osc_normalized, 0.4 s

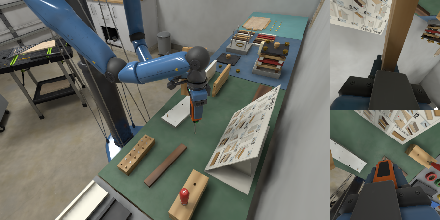R 605 -50 1070, 4 2 -100, 70 -72 1, 46. L 472 173 1074, 91 42 -2, -42 90 -9, 22. Base. Camera 817 -493 1557, -46 55 -70, 81 59 -7

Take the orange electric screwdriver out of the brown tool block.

[0.000, 0.000, 0.000, 0.000, 0.000, 0.000, 0.22, 0.000, 0.000, 0.000, 0.000, 0.000, 0.000, 0.99, -0.203, 0.147, -0.277]
